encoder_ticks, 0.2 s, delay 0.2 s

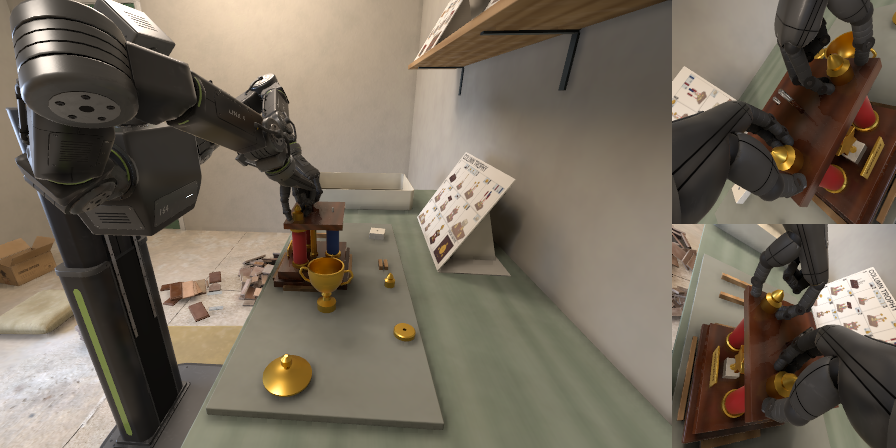R joints 131 36 -124 124 96 -35 29, 431 -37 192, -1 -3 -100, 57 82 -3, 30, tips 12 18 104, 20 60 105, 5 61 105, -8 33 53, -19 33 47. L joints 132 40 -122 131 76 -51 71, 433 74 192, -2 0 -100, -90 43 2, 30, tips 13 -18 104, 20 -61 105, 5 -61 105, -8 -34 53, -19 -34 47. Torso joints 671. Base. Camera 567 -709 440, -6 93 -37, 100 6 0
3540,2462,635,3456,3144,1647,2382,30,12,18,104,20,60,105,5,61,105,-8,33,53,-19,33,47,3547,2506,656,3541,2914,1470,2861,30,13,-18,104,20,-61,105,5,-61,105,-8,-34,53,-19,-34,47,671,0,0,2048

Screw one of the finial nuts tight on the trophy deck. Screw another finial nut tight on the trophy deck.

3259,2462,903,3204,3564,1316,1388,30,13,17,104,20,60,105,5,60,105,-8,33,55,-18,33,49,3617,2233,629,3454,3087,1190,3525,31,13,-18,104,20,-60,105,5,-61,105,-8,-34,55,-18,-33,50,672,0,0,2048
